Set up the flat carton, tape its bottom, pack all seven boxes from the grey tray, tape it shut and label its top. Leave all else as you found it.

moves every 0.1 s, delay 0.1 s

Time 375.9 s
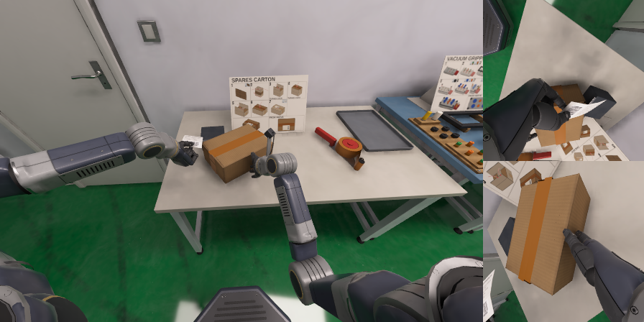C547 R493626365412538528547568557032t556604574i522650588m504654601r483642601l460623585e544629270 L452607371531526592508403525000t515457623i517446624m507455563r490457556l478458551e384553282 E497547

R449499495i507492512e492495508
R448500497i509490514m503498503e492494509
R458500500t499500501i510487517m503498503
R472498499i510488515m501499501
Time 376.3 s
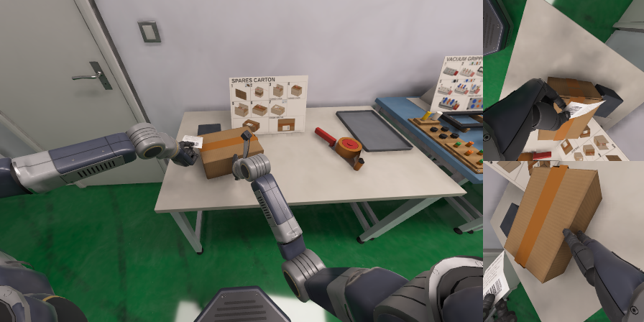C547 R475627363412538528547568557032t556604574i520649590m504654601r483642601l460623585e540628272 L452607371531526591508403525000t515457623i517446624m507455563r490457556l478458551e385554283 E497547

R487496499i510487514
R500491500i509488511
R512478502t501499500
R521465504i510492506
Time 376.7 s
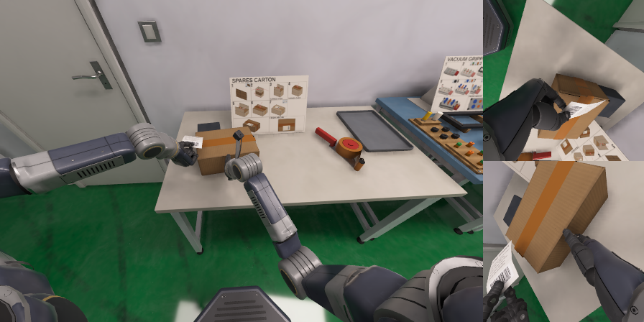C547 R471625361411537526545568557025t556604574i524636604m505653602r483642601l460623585e538627273 L452607371531526591508403525000t515457623i517446624m507455563r490457556l478458551e385554282 E497547

R523455504t499500500i510497502
R519448503t499500500i509500500
R517446503i507505496
R515452501i496509493
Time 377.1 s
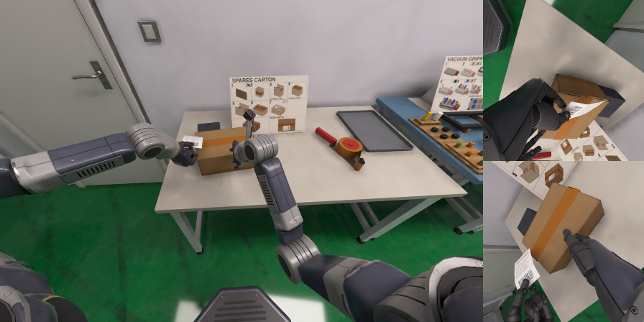C547 R478605362410536526544568559023t555604574i533632607m505653602r483642601l460623585e537623280 L452607371531526591508403525000t515457623i517446624m507455563r490457556l478458551e385554282 E497547

R510470500i494510492
R504489499i494507493 Lt504493498i501508497
hold
hold
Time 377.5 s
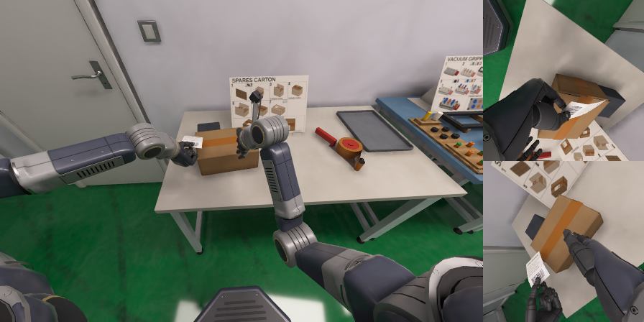C547 R481595363410536525544568559029t555604574i527642599m505653602r483642601l460623585e535618287 L452607371531526591508403525000t515457623i517446624m507455563r490457556l478458551e385554282 E497547

Ri500499500
Ri500503496
R502500499
hold
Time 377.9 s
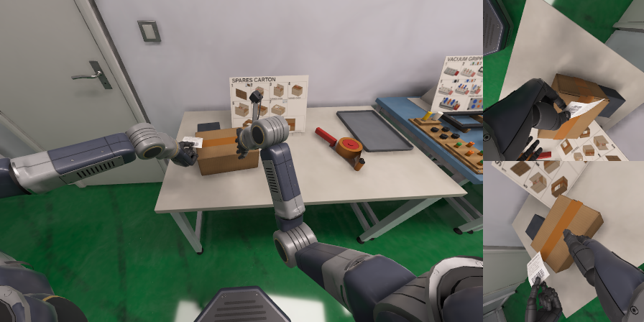C547 R481595362410536525544567559028t555604574i526639602m505653602r483642601l460623585e535618287 L452607371531526591508403525000t516457624i517446624m507455563r490457556l478458551e385553282 E497547

hold
hold
B502500500
Ri500499500r500499500 B510500500
Ri501503496r499503496 B520501500
